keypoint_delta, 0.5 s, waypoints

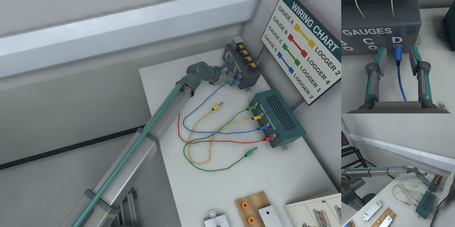R 270 746 569, 81 54 23, 27 1 -96, 40. Base. Camera 804, -3 89 46, 100 4 0

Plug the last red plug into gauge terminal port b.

R361487470435506561479505585 B500500500
